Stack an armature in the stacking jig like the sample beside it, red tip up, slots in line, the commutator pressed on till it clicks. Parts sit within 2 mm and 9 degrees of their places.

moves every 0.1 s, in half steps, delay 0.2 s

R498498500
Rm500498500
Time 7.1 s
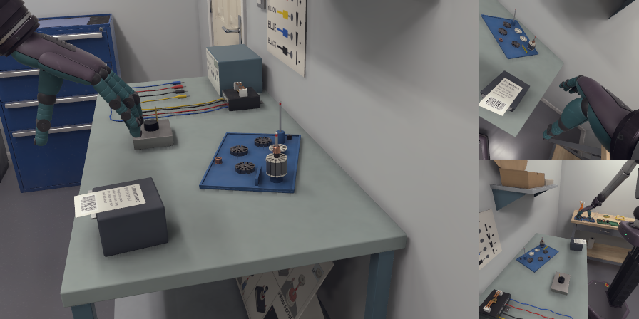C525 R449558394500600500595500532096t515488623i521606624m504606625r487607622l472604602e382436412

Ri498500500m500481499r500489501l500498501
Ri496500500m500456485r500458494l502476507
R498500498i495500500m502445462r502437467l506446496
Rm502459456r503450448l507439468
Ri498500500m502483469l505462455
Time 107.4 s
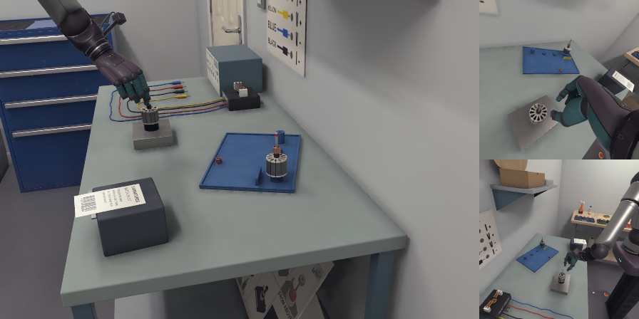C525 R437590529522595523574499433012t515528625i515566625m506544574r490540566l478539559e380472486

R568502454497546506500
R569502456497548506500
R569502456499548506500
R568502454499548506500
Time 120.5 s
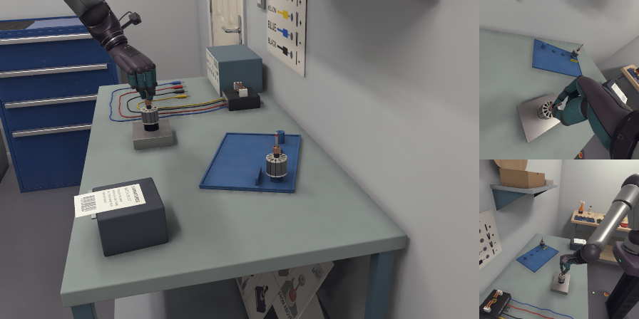C525 R439590538506599508581500441003t515532624i516556625m506544568r490541561l479540555e387477489

R462452459t500492500i500510500m500499503r500499503l500500502
R454444456m500500502l500500502
R442434457r500500501
R434428459r500500501
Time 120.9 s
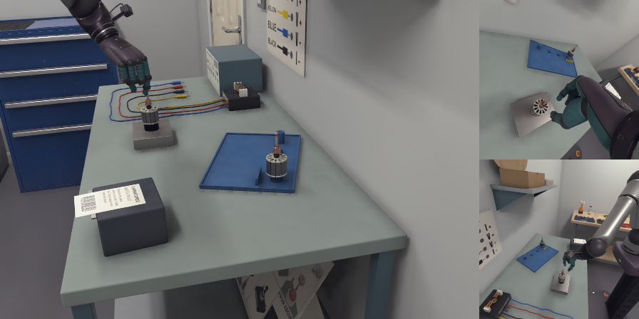C525 R434583533507599508581500441018t515524624i515570625m506543573r490540565l478539558e383473484

R435430463
R441438469
R456454476
R468468483
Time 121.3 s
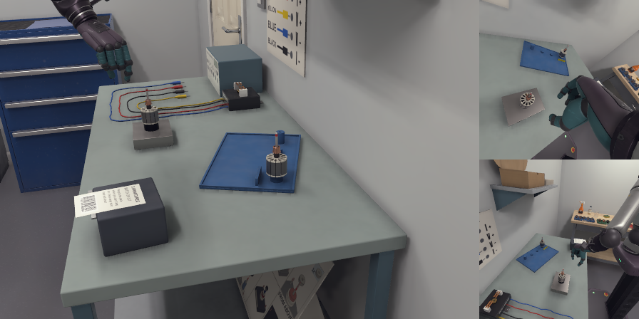C525 R426574528507599509581500441024t515519624i515574625m506543574r490540566l478539559e373465475

R481480490
hold
hold
hold
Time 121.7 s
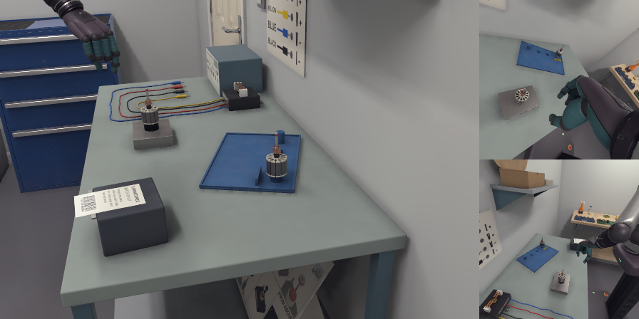C525 R419567525507599508581500441025t515519624i515574625m506543574r490540566l478539559e367462469

hold
hold
hold
hold
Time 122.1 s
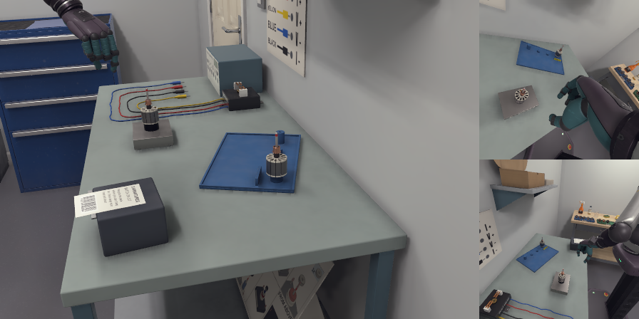C525 R419567524506599508581500441025t515519624i515574625m506543574r490540566l478539559e366462469

hold
hold
hold
hold
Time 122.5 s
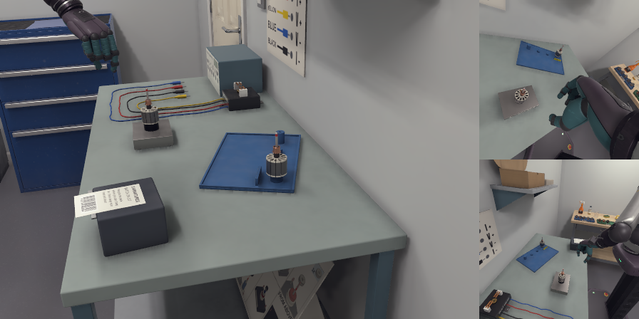C525 R419567524506599508581500441025t515519624i515574625m506543574r490540566l478539559e366462469

done
